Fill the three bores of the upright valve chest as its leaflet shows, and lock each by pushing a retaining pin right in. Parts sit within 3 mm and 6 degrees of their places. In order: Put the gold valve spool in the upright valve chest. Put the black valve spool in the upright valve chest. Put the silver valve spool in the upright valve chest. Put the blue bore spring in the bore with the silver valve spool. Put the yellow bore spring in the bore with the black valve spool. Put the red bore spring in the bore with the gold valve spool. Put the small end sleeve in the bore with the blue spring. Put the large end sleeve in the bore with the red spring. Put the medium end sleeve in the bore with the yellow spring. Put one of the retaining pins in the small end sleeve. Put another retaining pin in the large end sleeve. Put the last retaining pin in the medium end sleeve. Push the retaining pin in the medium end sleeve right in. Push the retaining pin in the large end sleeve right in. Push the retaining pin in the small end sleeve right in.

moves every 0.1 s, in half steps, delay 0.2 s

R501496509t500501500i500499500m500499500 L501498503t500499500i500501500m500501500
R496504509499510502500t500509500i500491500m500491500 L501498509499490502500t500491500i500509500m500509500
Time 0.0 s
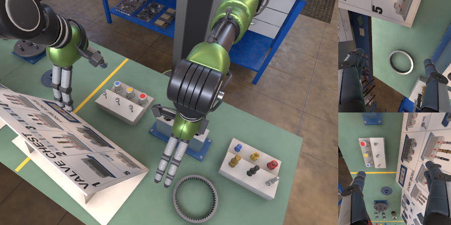C558 R455597334500600500457500410126t500425646i512574647m488574647e463508398 L511620295480588457537548579126t500575645i512426647m488426647e553560384

R489516506499528508500t500512500i500488500m500488500 L503496519500476504500t500488500i500512500m500512500
R478530506499550513500t500511500i500489500m500489500 L504494532500456504500t500489500i500511500m500511500
R471540507500570515500t500510499i500490499m500490499 L508490543501440507500t500489500i500511500m500511500
R465542511503578514500t500511500i500489500m500489500 L507488549502430510500t500489500i500511500m500511500
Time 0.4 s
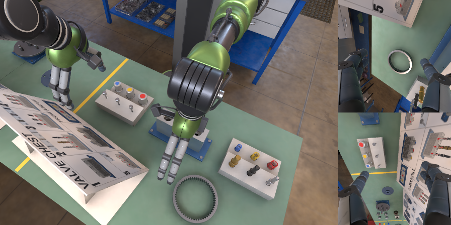C558 R454599334497600500447498415109t500436646i512562647m488562647e462510398 L512620297483588455528548583109t500564646i512438647m488438647e554562386

R464540517503580512500t500511500i500489500m500489500e475588528 L509488550504430511500t500489500i500511500m500511500
R465536522505578509500t500512500i500488500m500488500e478598536 L509488550504432511500t500489500i500511500m500511500
R465534531508578508500t500511500i500489500m500489500e477606549 L509486550506430511500t500489500i500511500m500511500
R462532538508582508500t500511500i500489500m500489500 L510486552505428513500t500489500i500511500m500511500
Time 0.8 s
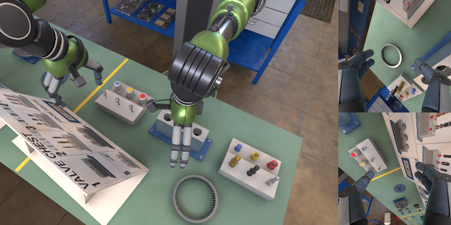C558 R449605335491599504420495440087t500447646i512551647m488551647e460517401 L513619303494588452498548588087t500553646i512449647m488449647e555566392

R460526553506584507500t500511500i500488500m500488500 L512484553507426514500t500489500i500511500m500511500
R456520566502584505500t500512500i500488500m500488500 L513482556509426515500t500489500i500512500m500512500
R456514583498584504500t500512500i500488500m500488500 L513480556511426515500t500488500i500512500m500512500
R455508600494584504500t500512500i500489500m500489500 L515480556513426514500t500488500i500512500m500512500
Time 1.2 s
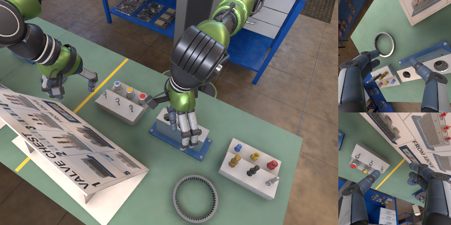C558 R442610340490599513402493480059t500461646i512537647m488537647e457536410 L515617311507589455461544581061t500540646i512461647m488461647e558571398

R454504617491582505500t500508498i500494499m500494499 L515478556515426515500t500487500i500513500m500513500
R457500632489582504500t500504500i500496500m500496500 L516476559516424518500t500496499i500503499m500503499
R457496641489578504500t500506499i500495499m500495499 L516474559518424519500t500488496i500510497m500510497
R461494647490574502500t500513496i500489497m500489497 L518474560520422519500t500497499i500502499m500502499
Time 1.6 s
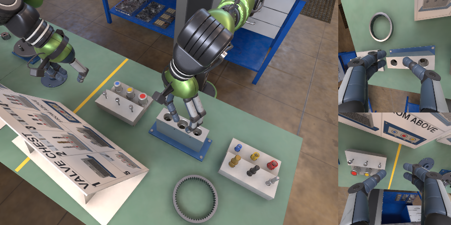C558 R434612358495599513405491531035t500474645i512526646m488526646e456564435 L518613321516593468425533557031t500524646i512476647m488476647e561575404

R461494647492572503500t500503499i500497499m500497499 L518474560520424519500t500489497i500509498m500509498
R461496647492570503500t500496501i500502501m500502501 L519474558522424520500t500501502i500501502m500501502
R463498643492568503500 L518476554520432519500t500496499i500503500m500503500
R465500637492566503500 L515480546519440517500t500489496i500509497m500509497
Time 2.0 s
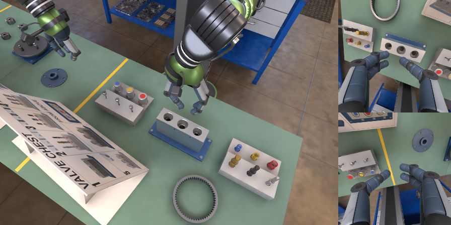C558 R429612378498600509422493562021t500481643i512520645m488520645e459575453 L520610329516597483406521528018t500517643i512482645m488482645e564577408

R471500618492558503500 L512484538516454513500t500502501i500499500m500499500
R478498593492546503500 L510486528512466512500
R487498562494532504500 L507490520508478508500
L504494511505488504500
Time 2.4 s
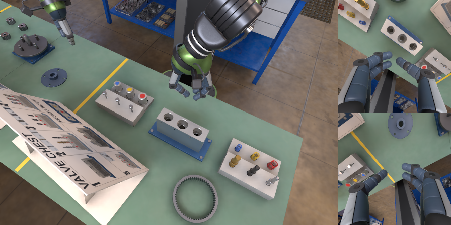C558 R423612399499600505448496586032t500475645i512524647m488524647e467582472 L522607337510599497401510499011t500514643i512485645m488485645e567579412

Li500499501m500499501
hold
Lt500501500
R501498503
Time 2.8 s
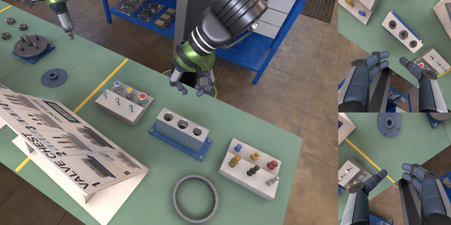C558 R422612404499600503458497591032t500475645i512524647m488524647e471584479 L522606338508600501401508492021t500519645i512481647m488481647e568580414

hold
hold
R500498504 L503498503
R500498504 L503498503
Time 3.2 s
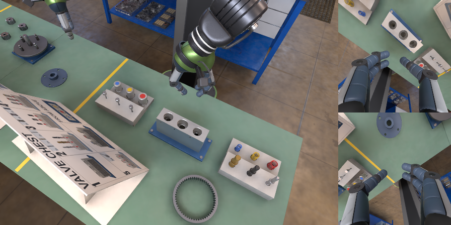C558 R422612405498600503458497591032t500475645i512524647m488524647e471584479 L522606338508600501401508492022t500520645i512481647m488481647e568580414

L503498503
L503498503
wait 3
B501504499
B503513497
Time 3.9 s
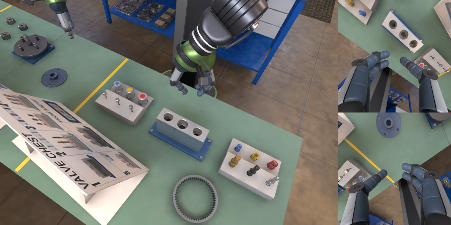C558 R422612405498600503458497591032t500475645i512524647m488524647e471584479 L523606339508600501401508492022t500520645i512481647m488481647e568580414

B506526494
B510539492
B512550490
B514558488
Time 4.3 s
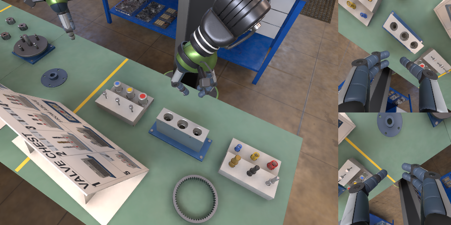C558 R425612403499600503459497591032t500475645i512524647m488524647e479584474 L526605335509600500401509493022t500520645i512481647m488481647e575580407

B515562487
B516563487
B515560487
B513554488
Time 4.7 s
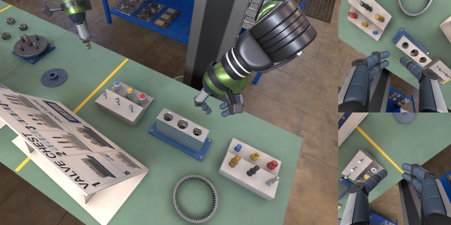C558 R441611391498600503461496592032t500475645i512524647m488524647e493584463 L540606321508600501400508496022t500520645i512481647m488481647e588580394

B511545490
B508535493
B505522496
hold
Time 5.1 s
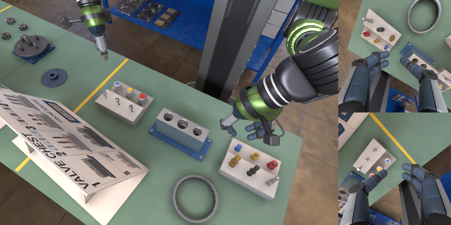C558 R458611378498600503465496594032t500475645i512524647m488524647e513584448 L553606305508600500400508499022t500520645i512481647m488481647e605580375

hold
hold
hold
R505498498
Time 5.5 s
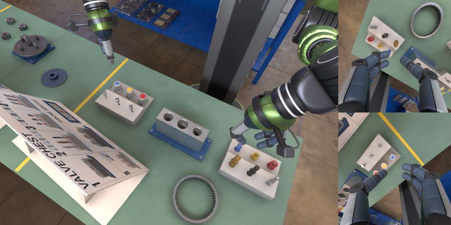C558 R460611377498600503465496594032t500475645i512524647m488524647e515584447 L555606302508600500400508500022t500520645i512481647m488481647e606580374

hold
hold
hold
hold
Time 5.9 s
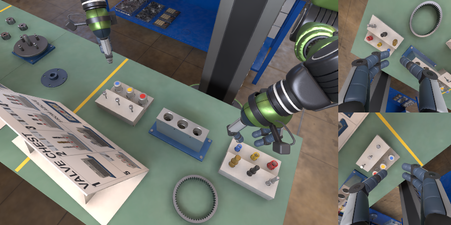C558 R460612377499600503465496594032t500475645i512524647m488524647e515584447 L555606303508600500400508500022t500520645i512481647m488481647e606580374

hold
hold
hold
hold
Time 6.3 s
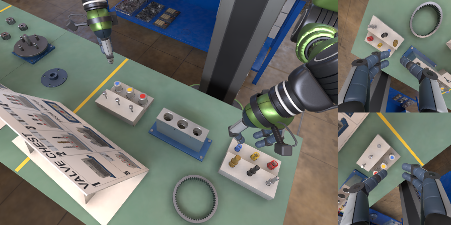C558 R460611377499600503465497594032t500475645i512524647m488524647e515584447 L555606303508600500400508500022t500520645i512481647m488481647e606580374

L504526500
L505554498
L507590499
L508610497
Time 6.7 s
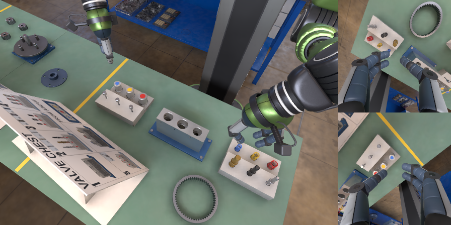C558 R460611377499600503465496594032t500475645i512524647m488524647e515584447 L555606303508600500400508500022t500520645i512481647m488481647e606580374

L508612497
L507602499
L504580500
L504560502
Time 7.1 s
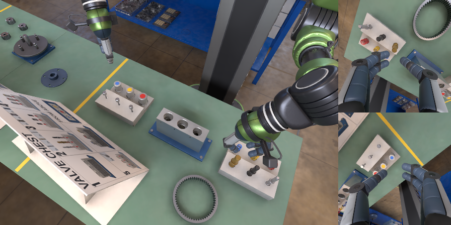C558 R460611377499600503465497594032t500475645i512524647m488524647e515584447 L556622302508600501400508500022t500520645i512481647m488481647e608581377

L502534501
hold
L501504503
hold
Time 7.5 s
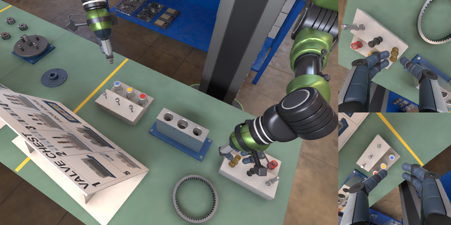C558 R460611377499600503465497594032t500475645i512524647m488524647e515584447 L556633302508600500400508500022t500520645i512481647m488481647e609581378

hold
hold
Lt500496500i500505500m500505500
hold
Lt500496500i500506500m500506500
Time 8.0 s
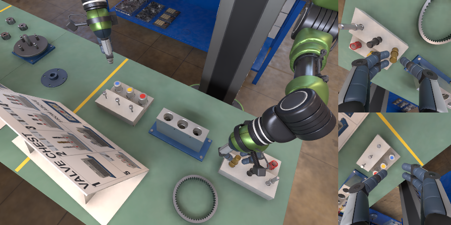C558 R460611377499600503465497594032t500475645i512524647m488524647e515584447 L556634302508600500400508500022t500520645i512481647m488481647e609582379

Lt500496500i500506500m500506500
Lt500496500i500506500m500506500
Lt500496500i500506500m500506500
Lt500501500i500503499m500506499
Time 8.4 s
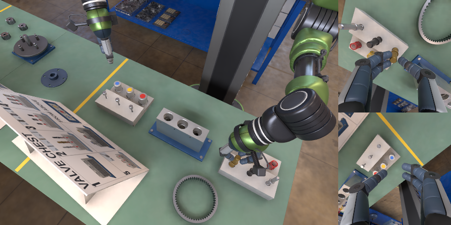C558 R460611377499600503465497594032t500475645i512524647m488524647e515584447 L556634302508600500400508500010t500515645i512488647m488488647e609582379

Lt500498499m500502499
L502488501
L502466501m500500499
L500434500
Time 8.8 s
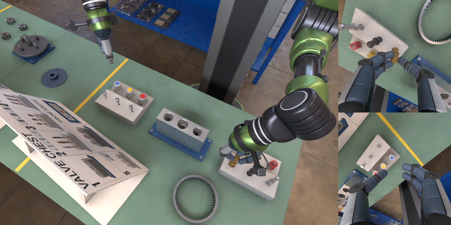C558 R460611377499600503465497594032t500475645i512524647m488524647e515584447 L556634302508600500400508500008t500515646i512490647m488491647e609582379

L498404504
L486386512
L465382526
L437394545
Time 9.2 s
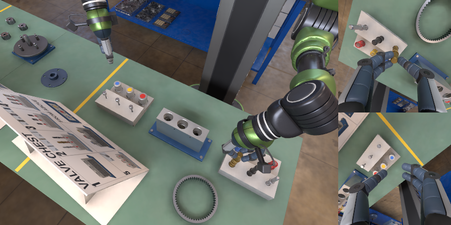C558 R460611377499600503465496594032t500475645i512524647m488524647e515584447 L556624302508600500400508500008t500515645i512490647m488490647e608581377

L412418563
L396438575500498500500
L386452579
L384462583
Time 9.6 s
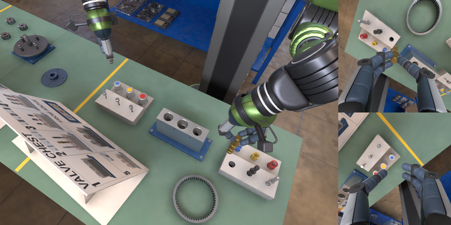C558 R460611377499600503465496594032t500475645i512524647m488524647e515584447 L546608308508600500400508500008t500515645i512490647m488490647e604580376

L381472584
L396492575
L418518560
L446540540
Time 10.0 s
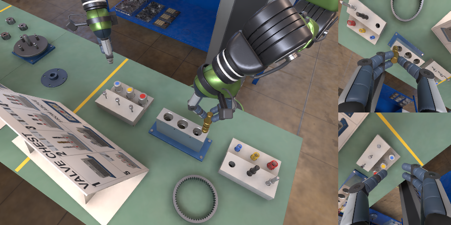C558 R460612377499600503465496594032t500475645i512524647m488524647e515584447 L527602321508600499400508499008t500514645i512490647m488490647e596579378

L471548522
L489542511
hold
L501512503
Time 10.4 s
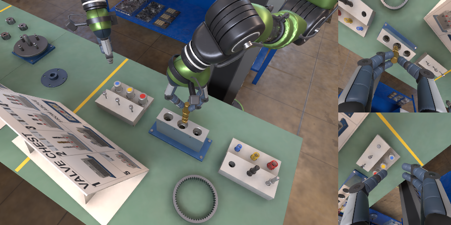C558 R459612377499600503465497594032t500475645i512524647m488524647e515584447 L518607327508600500400508499008t500514645i512490647m488490647e594579379

hold
hold
hold
L506516502500500504500
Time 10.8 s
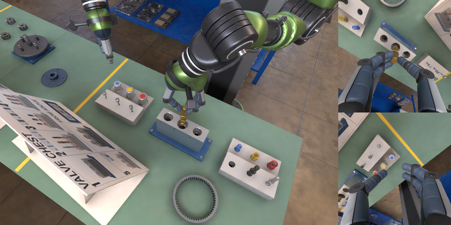C558 R460612377499600503465497594032t500475645i512524647m488524647e515584447 L518610328508600500400508499008t500514645i512490647m488490647e595579380

L507532503501500507500
L507540503
L506536502500500504500
L504528502
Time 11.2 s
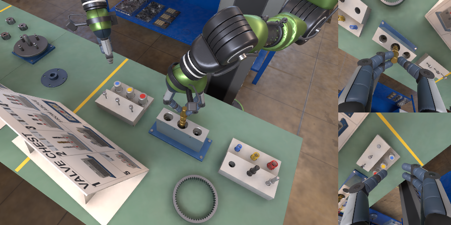C558 R460612377499600503465497594032t500475645i512524647m488524647e515584447 L518613328506600500400506499008t500514645i512490647m488490647e596579381

L504522502
L502514501
hold
hold
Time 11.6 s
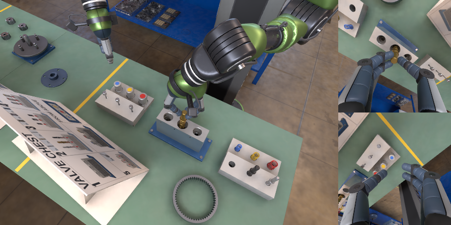C558 R460612377499600503465497594032t500475645i512524647m488524647e515584447 L518618328505600500400505499007t500514645i512490647m488490647e598580382

hold
hold
L504496500
L504490500
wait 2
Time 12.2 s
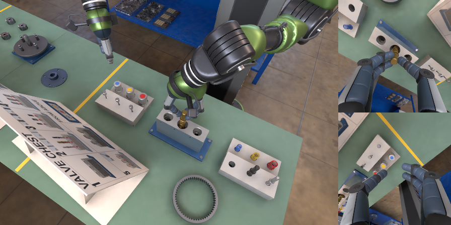C558 R460612377499600503465497594032t500475645i512524647m488524647e515584447 L518618328505600500400505499007t500514645i512490647m488490647e598580382

L502498501
L502504501
L502510501
L502512501
